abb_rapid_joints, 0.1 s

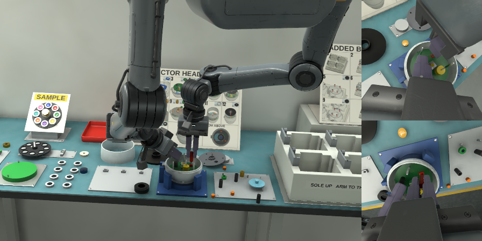R joints 12 5 -60 81 -59 -75 139, 247 44 106, 1 -1 -100, -37 -93 1, 10. L joints -27 7 1 90 -52 -21 -22, 258 91 98, 32 -68 -66, -90 -43 0, 0. Torso joints 690. Base. Camera -968 487 780, 87 -29 -40, -30 -95 4
T_ROB_R: MoveAbsJ [12.3,5.4,-60.4,80.5,-59.1,-75.1,139.4], vmax, fine, tool0;
T_ROB_R: g_MoveTo 10.2;
T_ROB_L: MoveAbsJ [-27.5,6.6,0.8,90.4,-51.8,-21.0,-22.5], vmax, fine, tool0;
T_ROB_L: g_MoveTo 0.0;
Set_torso [690.1];
Set_base [0.0,0.0,0.0];

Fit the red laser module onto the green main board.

T_ROB_R: MoveAbsJ [12.7,5.6,-61.2,80.0,-58.2,-74.3,139.0], vmax, fine, tool0;
T_ROB_R: g_MoveTo 0.5;
T_ROB_L: MoveAbsJ [-26.9,6.9,0.6,89.5,-52.0,-20.7,-22.8], vmax, fine, tool0;
T_ROB_L: g_MoveTo 0.2;
